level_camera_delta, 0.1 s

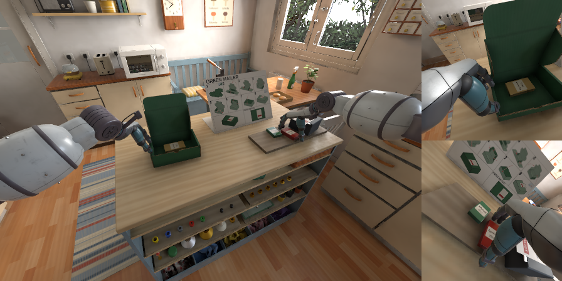R 430 511 734, 8 99 6, -51 -1 86, 111, tips 22 -8 154, 30 123 155, 6 124 155. L -275 463 563, 36 92 13, 42 -4 -91, 47, tips 22 -25 153, 31 -93 154, 6 -93 154. Base. Head -19 38. Camera 552, 0 61 79, 100 0 0

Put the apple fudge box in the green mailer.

R500502502500500500488t500507500i500492500m500492500 L501515500499499501502t499502500i499500500m500501500 B500500500 E500500
